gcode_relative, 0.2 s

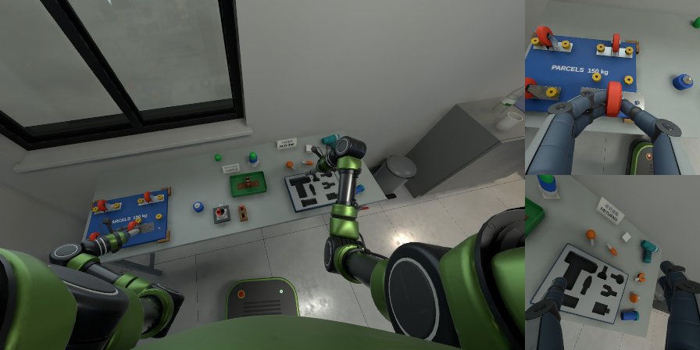R 621 -294 270, 62 -7 -78, 53 -70 48, 126, tips 0 -75 146, 12 74 147, -12 74 147. L 394 535 168, 60 10 -79, 16 -99 0, 14, tips 0 17 144, 12 -15 146, -12 -15 146. Base. Camera 104 -2 988, 54 -4 -84, -6 -100 0

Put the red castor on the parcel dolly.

T1 G91 G1 X-0.3 Y-0.1 Z0.2
T2 G91 G1 X-0.5 Y-0.4 Z-3.4 A0.0 B0.5 C0.0 S0.3
